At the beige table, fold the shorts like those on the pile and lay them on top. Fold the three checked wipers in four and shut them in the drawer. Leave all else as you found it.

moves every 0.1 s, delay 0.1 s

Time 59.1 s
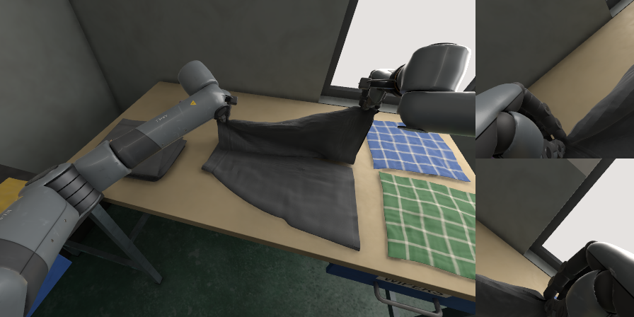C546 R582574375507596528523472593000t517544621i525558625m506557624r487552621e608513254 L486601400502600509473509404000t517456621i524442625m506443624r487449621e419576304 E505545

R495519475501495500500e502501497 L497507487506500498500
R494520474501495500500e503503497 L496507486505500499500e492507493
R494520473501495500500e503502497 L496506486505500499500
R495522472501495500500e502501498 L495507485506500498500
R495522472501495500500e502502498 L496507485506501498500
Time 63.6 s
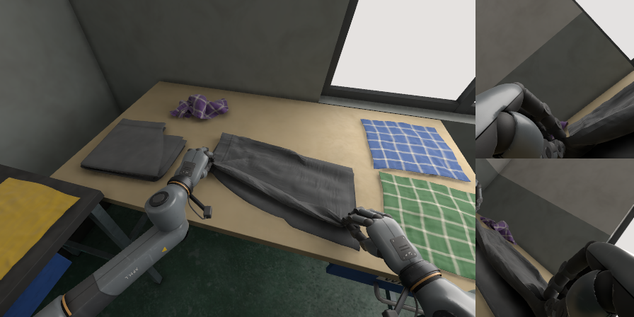C546 R566618313481574565479433571000t517545621i524558625m506557624r487553621e620526235 L475618366520569569481572433000t517456621i524442625m506443625r487448621e404612245 E505545

R502498496t500489503i500502500r499506500e498497506 L499499497t500510502r499493500
R501498497500499500500t499487503i501507501m500506501r499506500e498496506 Lt500513502i501494500m500494500r499493500
R502498497t500494501i500504500m500503500r500504500e498496506 L500501498t500506501i500497500m500497500r500496500
R502498497500499500500t500494500i500505500m500505500r499506500e498496507 L500500498t500506500i500495500m500495500r499494500
R502497496t500499500i500501500m500501500r500502500e497496507 L500499497t500502500i500498500m500498500r500497500
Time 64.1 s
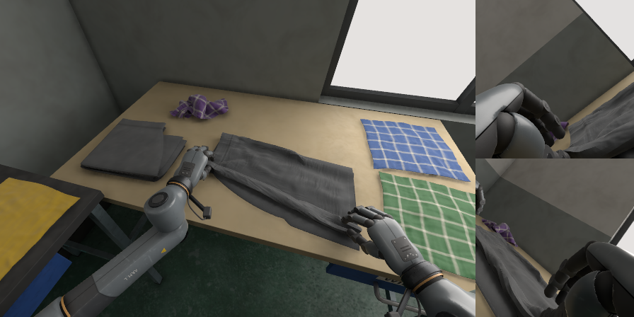C546 R566617312480574564478432571015t517531624i525562624m506562624r486562621e620526234 L475617365520569569481572433015t517469624i525438624m506438624r486438621e404612245 E505545

R501498496500499500500t500495500i500505500m500505500r500505500 Lt500505500i501495500m500495500r500495500
R500497496t500498500i500502500m500502500r500502500e497494508 L499500496t500502500i500497500m500497500r500498500
R500497494497498499500t500496500i500504500m500504500r500504500e495488508 L499499494499500501500t500503500i500496500m500496500r500497500
R500496491495497498500t500498500m500502500r500502500e494484504 L498499490498500501500t500502500r500498500
R499496489495497498500t500497500i500503500m500502500r500502500 L497499486497500501500t500502500r500498500
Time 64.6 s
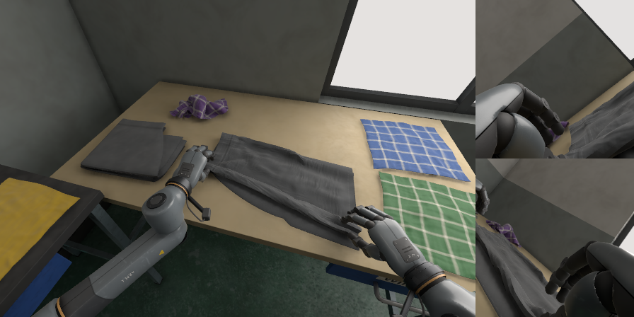C546 R565617311479576562476435572024t517527624i525567625m506568624r486568621e619524235 L475616363520570568481571432025t517474623i525432624m506432624r486432621e403611244 E505545

R498497487494498498500m500502500 L496498483496500501500t500502500i500499500m500499500r500498500e487490505
R498497487494498498500m500501500r500501500 L496498482496500501500e486489505
R500496488495498498500t500499500i500501500m500501500r500501500e490483503 L496498483497500501500i500499500m500499500
R503496491495498497500e500493481 L496497486497500501500t500501500
R501496493495498498500e510505464 L497497489497500501500
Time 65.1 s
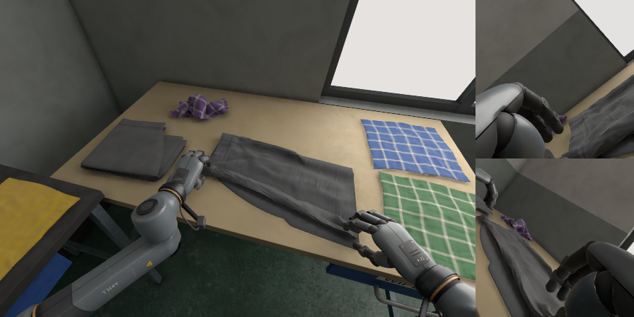C546 R565615305480582553471443577029t517524624i526570625m506570624r485570621e613511240 L473615355518575564480566428029t517476623i526431624m506431624r485430621e396606241 E505545

R497499495497498499500e512512471 L498498493
Re509511487 L499500497499500500500
hold
R500500499
hold
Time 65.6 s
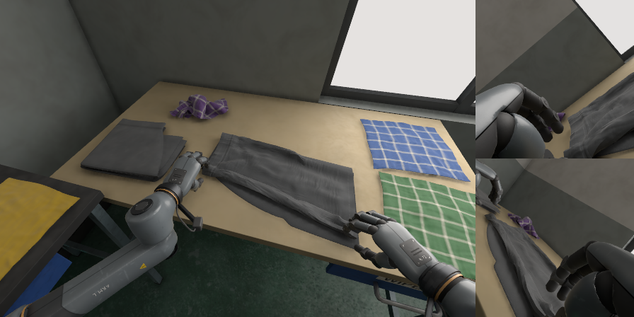C546 R564614304480585549468447578029t517524624i526570625m506570624r485570621e614511230 L472615353518577562479564426029t517476623i526430624m506430624r485430621e393604241 E505545

R500497498e505504498 L501497498e502498509
R500491498e505498498 L500491498e502491509
R500483498e504490498 L500483499e502484509
R500477498e502482499 L500477498e501479511
R501474498e500479498 L500474498e500478512
